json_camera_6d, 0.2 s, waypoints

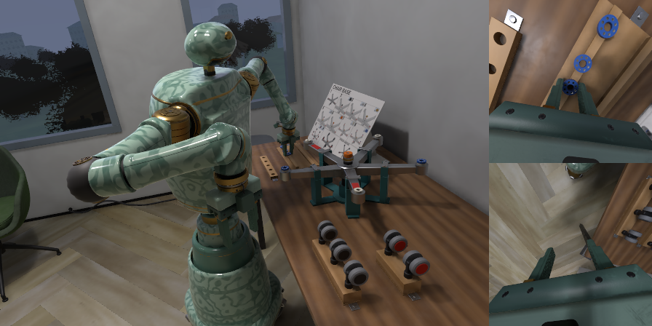R -8 153 727, 13 90 42, 76 -36 54, 63. L 231 -54 1768, 6 83 55, 88 -30 36, 28. Base. Camera 737, -13 -90 -41
{"right": {"position": [-0.008, 0.153, 0.727], "rotation": [-0.635, -0.248, 0.731, 0.761, -0.359, 0.540], "gripper": 0.063}, "left": {"position": [0.231, -0.054, 1.768], "rotation": [-0.465, -0.463, 0.754, 0.883, -0.298, 0.361], "gripper": 0.028}, "base": [0.000, 0.000, 0.000]}

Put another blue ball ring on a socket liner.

{"right": {"position": [-0.008, 0.153, 0.727], "rotation": [-0.635, -0.248, 0.731, 0.761, -0.359, 0.540], "gripper": 0.063}, "left": {"position": [0.229, -0.067, 1.763], "rotation": [-0.465, -0.463, 0.754, 0.883, -0.299, 0.361], "gripper": 0.018}, "base": [0.000, 0.000, 0.000]}
